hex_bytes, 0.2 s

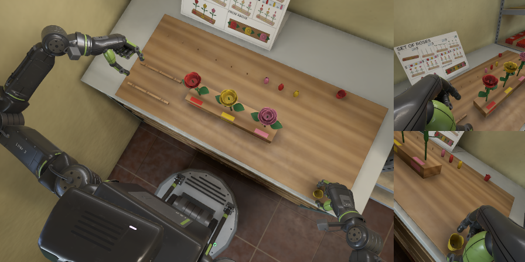R 283 978 -12, -26 97 4, 17 0 99, 25, tips 15 19 124, 15 74 126, 7 43 74, -10 41 65, -22 39 59. L -304 748 387, 40 85 -35, -73 7 -68, 31, tips 15 -15 125, 15 -79 126, 6 -44 74, -10 -40 66, -22 -39 59. Base. Camera 1017, -13 97 22, 99 14 0

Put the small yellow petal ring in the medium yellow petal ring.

7FF7F9810800800800BE5800800800800800800800800800800800800800800800800800800800800800AD6800800800800800800800800800800800800800800800800800800
